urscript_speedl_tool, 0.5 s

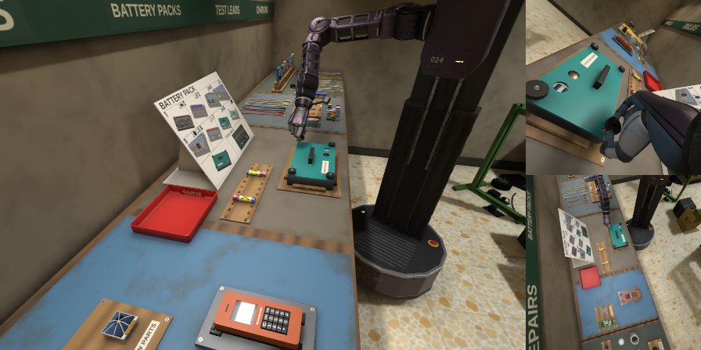R 135 407 868, 1 100 0, -42 0 -91, 11, tips 15 23 91, 15 54 92, 5 38 53, -9 36 47, -18 35 43. Base. Camera 1266, -1 54 84, 100 1 0

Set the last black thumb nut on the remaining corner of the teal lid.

speedl(in_tool([0.001, 0.000, 0.006, 0.00, 0.00, 0.00]), a=5)
rq_move(255)
set_thumb([0.000, 0.000, 0.000])
set_index([0.000, 0.000, 0.000])
set_middle([0.000, 0.000, 0.000])
set_ring([0.000, 0.000, 0.000])
set_little([0.000, 0.000, 0.000])
set_base([0.000, 0.000, 0.000])
